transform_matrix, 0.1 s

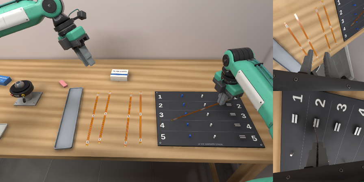R 635 -549 47, 3 -4 -100, -88 -47 0, 1. L 605 -32 219, -14 -44 -89, -44 -78 45, 24. Camera 86 -294 610, 70 12 -70, 15 -99 -2
right matrix: 0.465 -0.885 0.028 0.635 -0.884 -0.466 -0.043 -0.549 0.051 -0.005 -0.999 0.047; gripper: 0.001
left matrix: 0.887 -0.441 -0.137 0.605 -0.454 -0.777 -0.437 -0.032 0.086 0.450 -0.889 0.219; gripper: 0.024

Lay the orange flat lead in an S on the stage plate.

right matrix: 0.461 -0.887 0.023 0.632 -0.886 -0.461 -0.046 -0.549 0.051 0.000 -0.999 0.036; gripper: 0.000
